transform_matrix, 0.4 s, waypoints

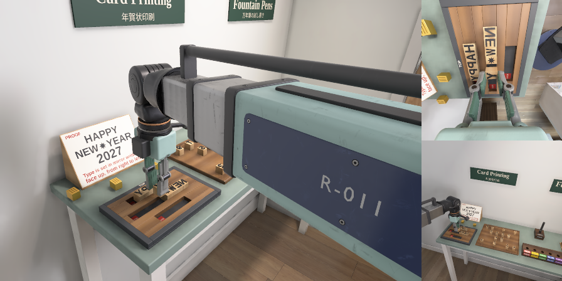R 334 -522 61, 0 -1 -100, -71 71 0, 23. Base. Camera 294 6 434, -12 -89 -44, -99 11 5
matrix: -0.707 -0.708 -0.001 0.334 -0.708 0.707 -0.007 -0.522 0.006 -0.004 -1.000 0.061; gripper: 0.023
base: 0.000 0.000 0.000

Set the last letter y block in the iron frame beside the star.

matrix: -0.706 -0.708 -0.001 0.334 -0.708 0.706 -0.007 -0.522 0.006 -0.005 -1.000 0.046; gripper: 0.000
base: 0.000 0.000 0.001
